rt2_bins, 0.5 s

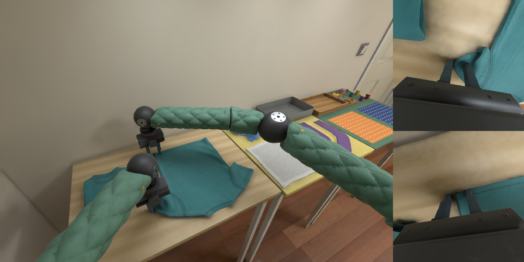R 995 83 854, -2 -6 -100, -25 -96 6, 35. L 752 218 853, -2 -6 -100, -26 -96 6, 26. Base. Camera 384 352 1464, 61 -53 -60, -65 -76 1

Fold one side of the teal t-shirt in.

0 126 122 128 129 127 128 237 126 122 129 128 128 129 237 128 128 128
